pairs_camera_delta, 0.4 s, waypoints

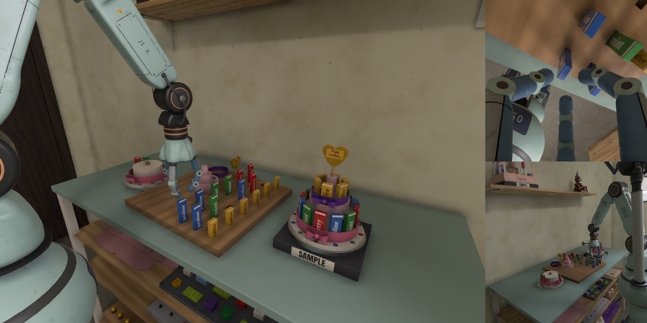R -174 77 681, -1 94 34, 81 21 -55, 34, tips 0 -25 147, 22 12 147, -22 12 147. Base. Camera 1286, 0 -94 -34

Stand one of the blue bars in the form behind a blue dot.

position x=+1 y=+1 z=-2 rotation rx=-0.3 ry=+0.1 rz=-0.3 grip=-1 index index_x=+0 index_y=+0 index_z=+0 middle middle_x=+0 middle_y=+0 middle_z=+0
